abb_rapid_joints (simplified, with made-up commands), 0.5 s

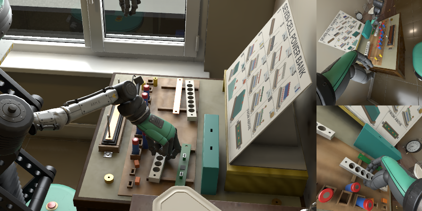R joints 63 33 -88 89 27 -64 78, 541 -100 830, 0 -1 -100, 99 -11 0, 25, tips 15 25 125, 24 65 126, 7 65 126, -10 40 66, -21 39 60. L joints -19 63 32 117 94 -78 -39, 372 360 1023, 0 0 -100, -62 78 0, 13, tips 15 -33 124, 24 -61 126, 6 -61 125, -10 -41 66, -22 -39 59. Torso joints 326. Base. Camera 626 -1024 1714, -8 79 -61, 99 11 0
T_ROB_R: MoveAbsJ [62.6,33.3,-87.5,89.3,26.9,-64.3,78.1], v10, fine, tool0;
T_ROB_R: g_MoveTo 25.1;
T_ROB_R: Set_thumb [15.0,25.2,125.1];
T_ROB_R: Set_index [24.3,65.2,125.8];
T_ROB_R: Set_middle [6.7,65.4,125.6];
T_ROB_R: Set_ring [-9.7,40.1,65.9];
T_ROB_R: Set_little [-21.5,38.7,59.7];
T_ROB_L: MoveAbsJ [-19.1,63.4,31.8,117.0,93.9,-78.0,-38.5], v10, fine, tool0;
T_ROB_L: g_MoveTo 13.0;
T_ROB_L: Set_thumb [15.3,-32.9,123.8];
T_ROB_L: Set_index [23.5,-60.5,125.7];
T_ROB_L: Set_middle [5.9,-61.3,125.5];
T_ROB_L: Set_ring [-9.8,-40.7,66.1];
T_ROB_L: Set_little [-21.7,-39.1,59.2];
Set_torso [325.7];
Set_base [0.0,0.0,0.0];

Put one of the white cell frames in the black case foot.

T_ROB_R: g_MoveTo 8.3;
T_ROB_R: Set_thumb [16.2,41.7,120.6];
T_ROB_R: Set_index [22.8,56.7,123.5];
T_ROB_R: Set_middle [6.0,57.9,122.3];
T_ROB_R: Set_ring [-9.6,40.1,60.6];
T_ROB_R: Set_little [-20.0,38.9,54.4];
T_ROB_L: g_MoveTo 13.3;
T_ROB_L: Set_thumb [14.9,-33.0,123.6];
T_ROB_L: Set_index [23.6,-61.4,125.7];
T_ROB_L: Set_ring [-9.8,-40.7,66.3];
T_ROB_L: Set_little [-21.4,-39.2,58.8];
